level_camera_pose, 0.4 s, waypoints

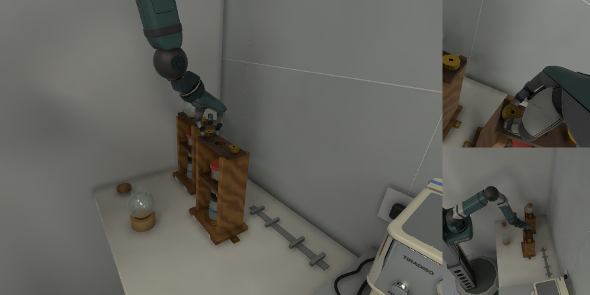R -26 249 667, -8 97 21, 93 0 36, 10, tips 10 30 123, 17 64 125, 7 45 63. Base. Camera 540, 2 41 91, 100 -4 0
R493562417492597521593500536010t500500500i500500500m500500500 B500500500

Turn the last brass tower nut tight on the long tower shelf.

R494562416495591542599500513000t514537482i505463481
